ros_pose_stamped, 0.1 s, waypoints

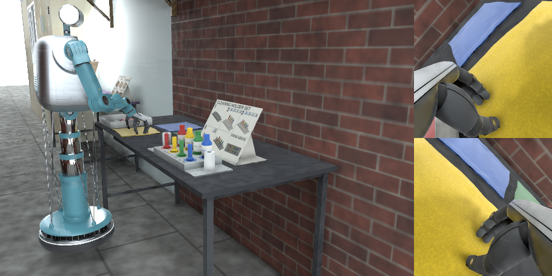R 428 -95 17, 0 0 -100, 100 -4 0, 33, tips 15 22 124, 21 70 125, 4 71 125. L 437 103 17, 0 0 -100, -100 4 0, 32, tips 15 -23 125, 21 -70 126, 4 -71 125. Base. Camera -392 -2442 532, 48 85 -22, 87 -49 0
right_pose: {position: {x: 0.4283, y: -0.0955, z: 0.0167}, orientation: {x: 0.722, y: 0.692, z: 0.001, w: 0.001}}
right_gripper: {position: 0.0332}
right_thumb: {thumb_x: 0.0146, thumb_y: 0.0224, thumb_z: 0.1242}
right_index: {index_x: 0.0210, index_y: 0.0704, index_z: 0.1254}
right_middle: {middle_x: 0.0044, middle_y: 0.0708, middle_z: 0.1249}
left_pose: {position: {x: 0.4371, y: 0.1026, z: 0.0170}, orientation: {x: 0.694, y: -0.720, z: 0.002, w: 0.000}}
left_gripper: {position: 0.0324}
left_thumb: {thumb_x: 0.0146, thumb_y: -0.0231, thumb_z: 0.1246}
left_index: {index_x: 0.0210, index_y: -0.0704, index_z: 0.1255}
left_middle: {middle_x: 0.0041, middle_y: -0.0707, middle_z: 0.1251}
base: {forward: 0.0000, left: 0.0000, turn_left: 0.000}

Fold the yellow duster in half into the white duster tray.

right_pose: {position: {x: 0.4274, y: -0.0950, z: 0.0137}, orientation: {x: 0.721, y: 0.693, z: -0.001, w: -0.002}}
right_gripper: {position: 0.0033}
right_thumb: {thumb_x: 0.0172, thumb_y: 0.0458, thumb_z: 0.1176}
right_index: {index_x: 0.0206, index_y: 0.0551, index_z: 0.1208}
right_middle: {middle_x: 0.0044, middle_y: 0.0637, middle_z: 0.1229}
left_pose: {position: {x: 0.4370, y: 0.1027, z: 0.0131}, orientation: {x: 0.694, y: -0.720, z: 0.000, w: 0.001}}
left_gripper: {position: 0.0018}
left_thumb: {thumb_x: 0.0171, thumb_y: -0.0475, thumb_z: 0.1173}
left_index: {index_x: 0.0205, index_y: -0.0562, index_z: 0.1213}
left_middle: {middle_x: 0.0041, middle_y: -0.0630, middle_z: 0.1226}
base: {forward: 0.0001, left: -0.0006, turn_left: 0.000}
